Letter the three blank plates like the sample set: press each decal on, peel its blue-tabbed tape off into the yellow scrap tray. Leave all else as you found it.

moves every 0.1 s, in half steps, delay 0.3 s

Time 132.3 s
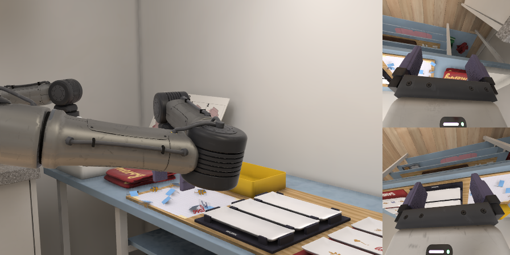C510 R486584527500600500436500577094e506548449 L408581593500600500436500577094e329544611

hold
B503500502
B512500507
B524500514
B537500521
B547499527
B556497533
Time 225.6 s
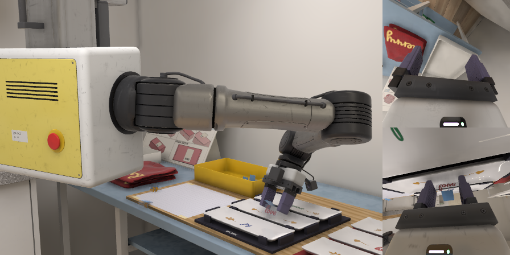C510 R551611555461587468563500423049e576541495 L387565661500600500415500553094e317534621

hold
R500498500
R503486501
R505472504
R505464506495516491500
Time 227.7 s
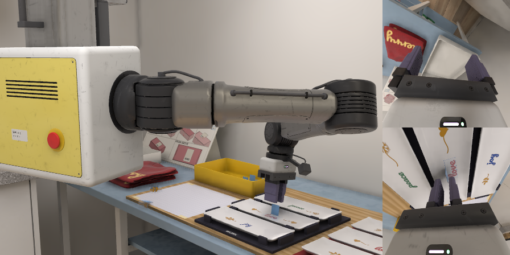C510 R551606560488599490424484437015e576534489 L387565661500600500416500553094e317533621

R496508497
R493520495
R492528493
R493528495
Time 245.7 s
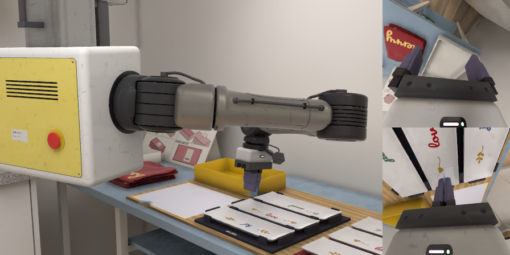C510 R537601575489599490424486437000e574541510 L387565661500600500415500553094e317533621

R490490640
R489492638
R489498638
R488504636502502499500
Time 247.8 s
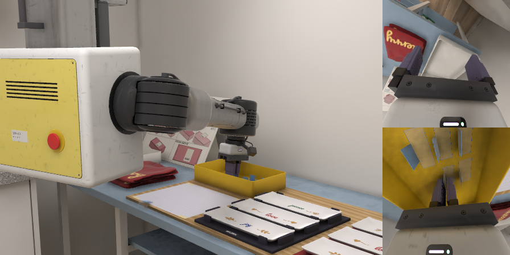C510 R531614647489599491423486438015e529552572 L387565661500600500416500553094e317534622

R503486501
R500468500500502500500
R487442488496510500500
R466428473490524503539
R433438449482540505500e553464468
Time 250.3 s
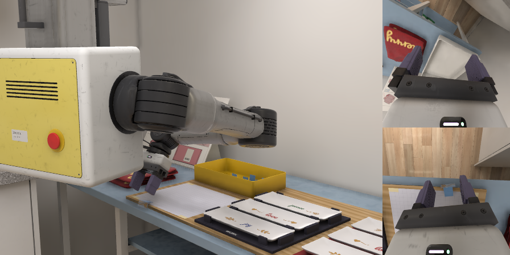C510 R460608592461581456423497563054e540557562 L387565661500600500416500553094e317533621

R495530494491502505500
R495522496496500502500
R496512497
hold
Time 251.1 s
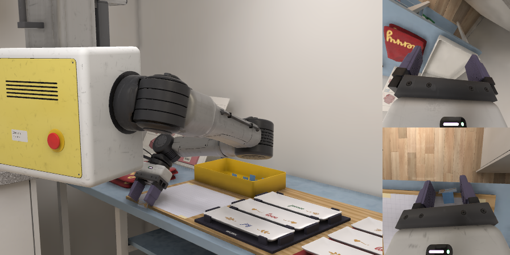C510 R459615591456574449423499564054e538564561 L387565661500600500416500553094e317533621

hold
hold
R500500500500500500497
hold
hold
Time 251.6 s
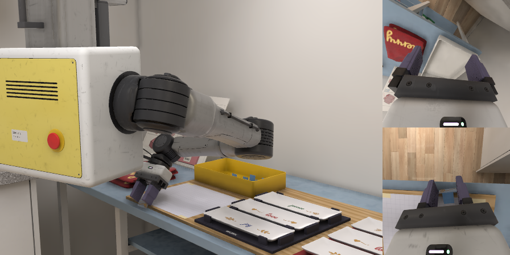C510 R459615591456574449423499564040e538564561 L387565661500600500416500553094e317533621

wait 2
R504482500501498502500
R513466498506492504500
R543460496519474515500
R574466496533456526500e554476461
R602476493543440532500
R613484492549428534500
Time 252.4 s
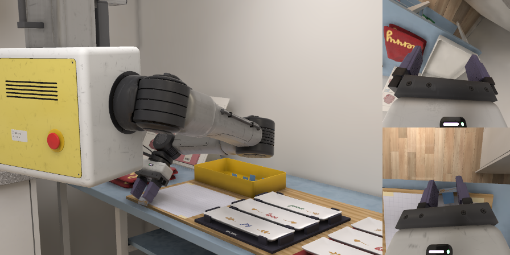C510 R460612591457575449422497563039e540563560 L387565661500600500416500553094e317533621

R616492490549422535500
R619496491549420535500
R621498490548418532500
R619498491547418530500e545484434
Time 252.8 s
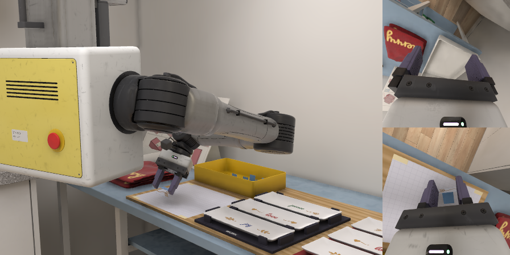C510 R481606589460580456408463515039e554559547 L387565661500600500416500554094e317533621

R617498492546416528500e540482437
R620498493545414527500e535486437
R619498491544412525500e531484442
R619498491543412523500
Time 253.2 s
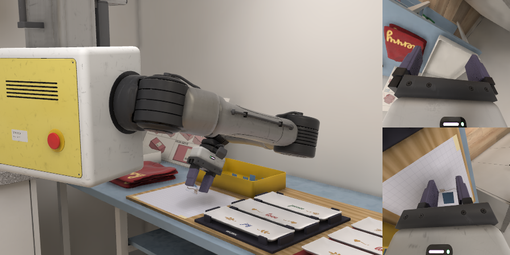C510 R506606588465586463429450451039e564556533 L387565661500600500416500553094e317533621

R619496491542410521500
R617498492539410520500
R613500492538412517500
R606504493534418514500
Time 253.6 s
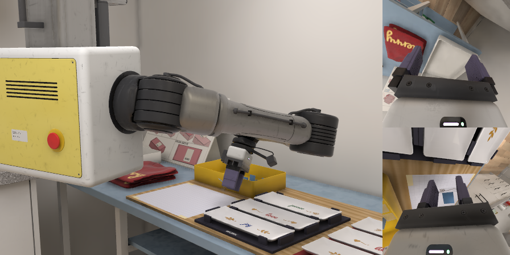C510 R528605586469590469475461411039e568554523 L387565661500600500416500553094e317533621

R593512493530426510500
R576520495524438508500
R550530497516460505500
R526534498508478503514e500502500
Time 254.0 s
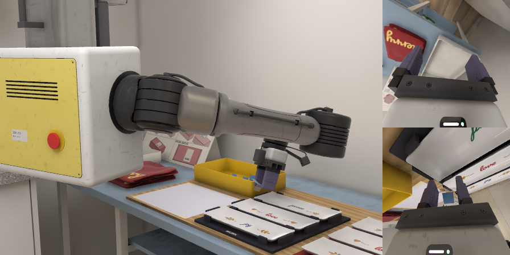C510 R554605584475594478542490410039e572552513 L387565661500600500416500553094e317533621

R509526500e499502503
hold
hold
hold
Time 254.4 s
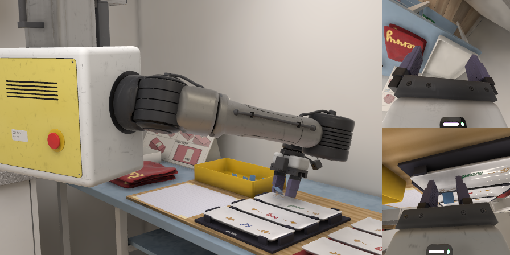C510 R563611583477595481563500422039e572553511 L387565661500600500416500553094e317533621

hold
R498498501
R500484500
R501472502499504498500
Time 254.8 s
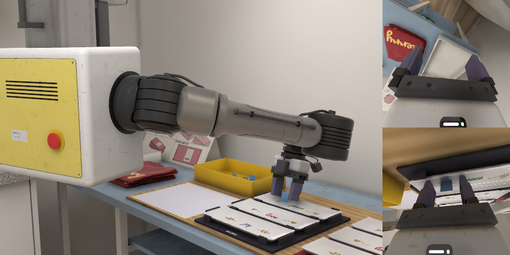C510 R563612583477595481564500423053e572554512 L387565661500600500416500553094e317533621

R502470504496526493500
R500478504491552487461
R497488504488572481500
R496492505487584480500
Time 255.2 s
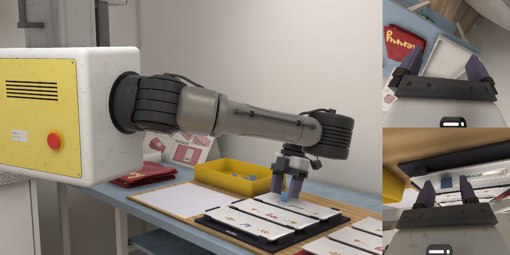C510 R563609583477596481563499422053e572552511 L387565661500600500416500553094e317533621

R496496505487588480500e502494495
R496498505488588481500
R496500505490588480500
R496500505491588482500
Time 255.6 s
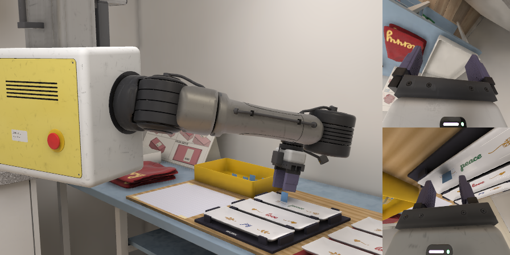C510 R562605584481597484513487402042e573551511 L387565661500600500416500553094e317533621

R497502504492582484500e501498497
R497502504494574488500
R497504504495554491500
R496506502496534493500
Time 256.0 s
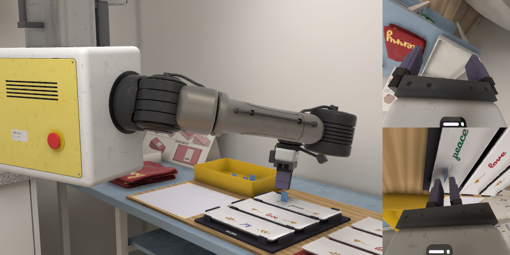C510 R562605585485598488452482414014e573551510 L387565661500600500416500553094e317533621

R497506499498516496500
hold
hold
hold
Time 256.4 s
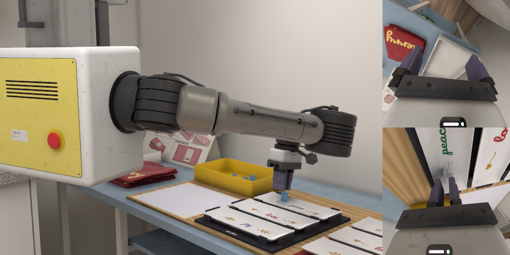C510 R561606586488599489426484435014e573551510 L387565661500600500416500553094e317533621

R500510500
R499522498
R496530497
R496526497
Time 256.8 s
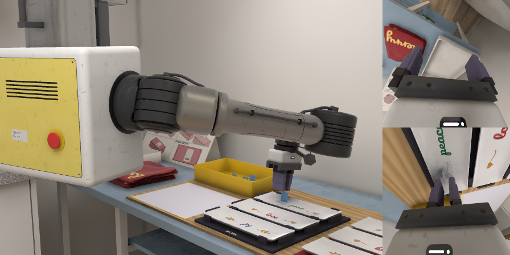C510 R561607586488599489424484437014e573551510 L387565661500600500416500553094e317533621

R497516499
R499506498
hold
R502500499500500500485
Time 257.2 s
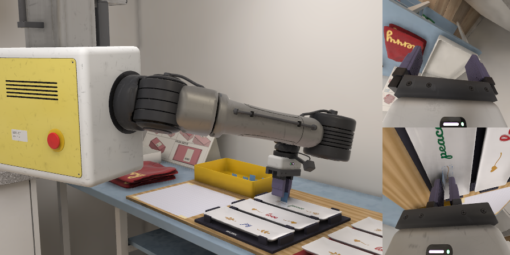C510 R561612585488599489424484437014e572554510 L387565661500600500416500553094e317533621

hold
hold
hold
hold
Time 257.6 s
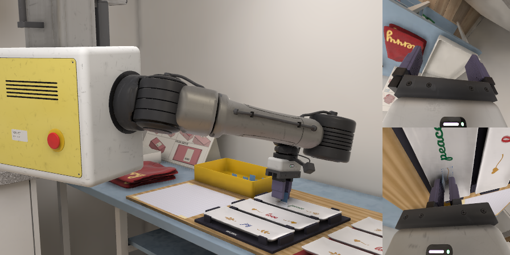C510 R561612585488599489424484437014e572554509 L387565661500600500416500553094e317533621

hold
hold
hold
R498498501502502499500
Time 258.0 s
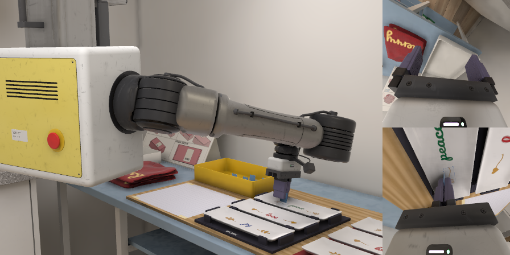C510 R561612585488599489424484437000e572554509 L387565661500600500416500553094e317533621

R498496501
R498496501504500498500
R498500501503500496500
R498504501
R498508501
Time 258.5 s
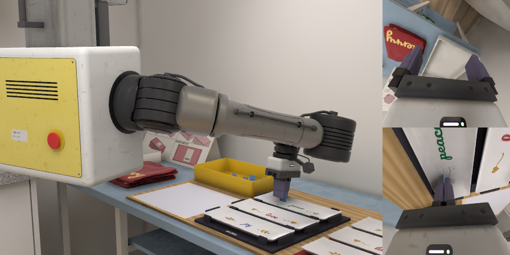C510 R560612585488599490424485437000e573554509 L387565661500600500416500553094e317533621

R500508500
R500508500
hold
R500506500
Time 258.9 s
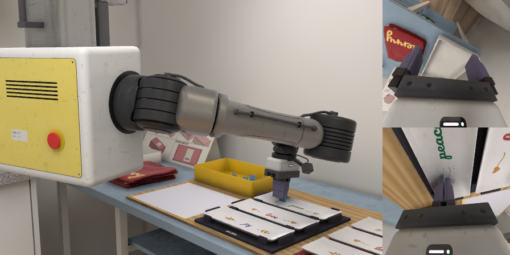C510 R560612585490599491423486437000e572554509 L387565661500600500416500553094e317533621

R499492498
R498476501
R494454510e505476504
R489442522
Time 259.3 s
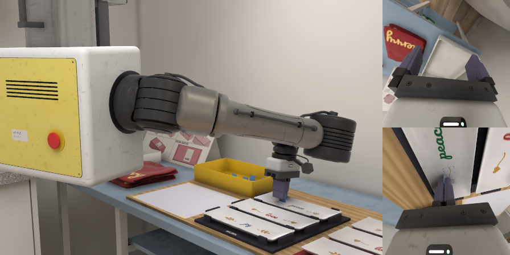C510 R560612585489599491423486437000e572554509 L387565661500600500416500553094e317533621

R478446536
R466460549
R457474562
R450480577
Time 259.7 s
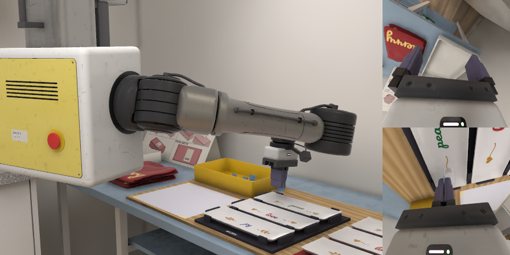C510 R558602589490599492423487437000e573549512 L388565661500600500416500553094e317533621

R440490593
R430498605e451498610
R423506613
R424506615
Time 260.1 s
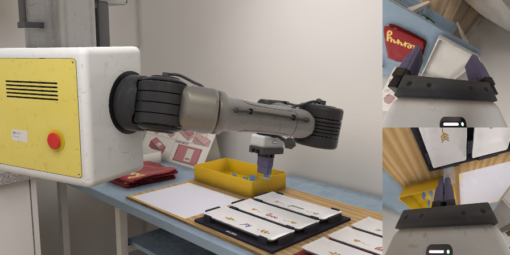C510 R548598604489599491423486437000e568550528 L387565661500600500416500553094e317533622

R425512612
R427514611
R432522604
R438532594
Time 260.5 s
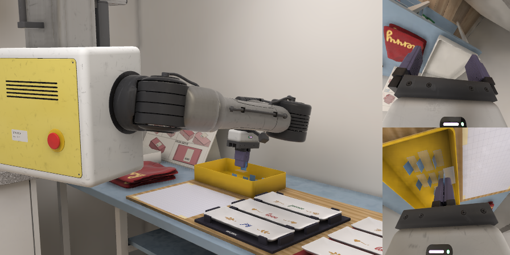C510 R534599625489599491423486437000e557550546 L387565661500600500416500553094e317533622

R450548577
R461560560
R478558536
R490544516
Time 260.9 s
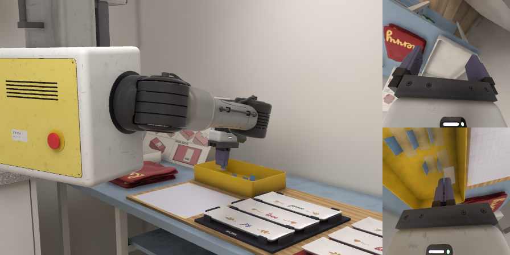C510 R520604646489599491423486437000e536551567 L387565661500600500416500553094e317533622

R502524504
hold
R502502499500500500500
hold
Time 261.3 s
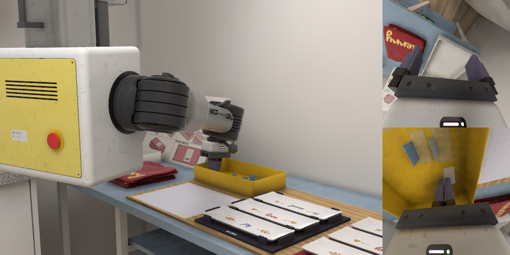C510 R516614652489599491423486437000e519554576 L387565661500600500416500553094e317533621

R500500500500500500515
hold
hold
hold
hold
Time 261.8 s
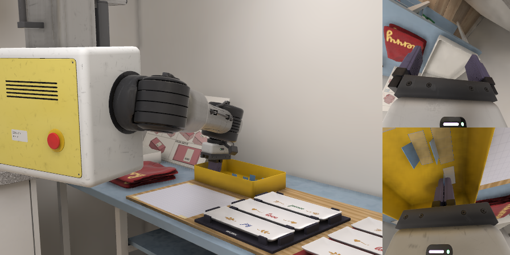C510 R516614652489599491423486437000e519555576 L387565661500600500416500553094e317533621

hold
R502498499
R503484501
R505462504
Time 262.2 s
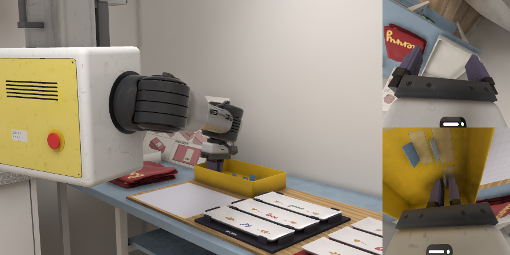C510 R516614652489599491423486437015e519555576 L387565661500600500416500553094e317533621

R508424507e519456502
R514396502
R522394477
R527410448502500499540
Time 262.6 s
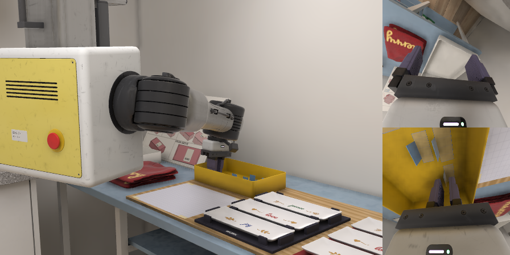C510 R517609653489599491423486437015e521551576 L387565661500600500416500553094e317533621

R533434418501500497540
R534456395501500497540e617490409
R537476378501500497540e615496395
R537484369502500499540
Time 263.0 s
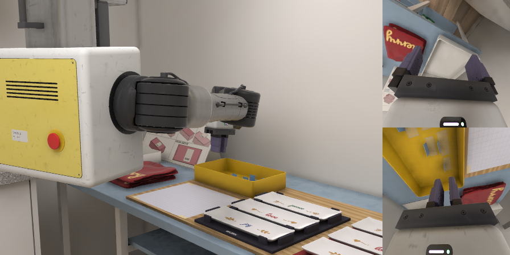C510 R520591649490599492423487437015e533544571 L387565661500600500416500553094e317533621

R538488366501500497540
R538488366503500496540
R538486366503500496540
R538486366501500497540
